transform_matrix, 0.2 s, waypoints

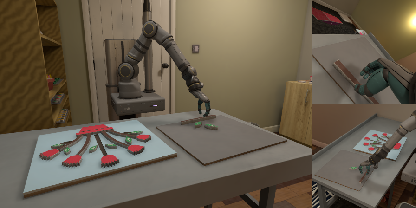R 410 293 46, 0 0 -100, 99 14 0, 26, tips 13 20 104, 18 58 105, 4 59 105. Base. Camera 1211 -233 329, -92 32 -24, 33 94 -2
matrix: -0.137 0.991 -0.001 0.410 0.991 0.137 0.001 0.293 0.001 -0.001 -1.000 0.046; gripper: 0.026; thumb: 0.013 0.020 0.104; index: 0.018 0.058 0.105; middle: 0.004 0.059 0.105
base: 0.000 0.000 0.000

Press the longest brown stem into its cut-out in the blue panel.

matrix: -0.129 0.992 -0.001 0.410 0.992 0.129 0.000 0.293 0.000 -0.001 -1.000 0.040; gripper: 0.024; thumb: 0.013 0.022 0.104; index: 0.018 0.057 0.105; middle: 0.004 0.058 0.105
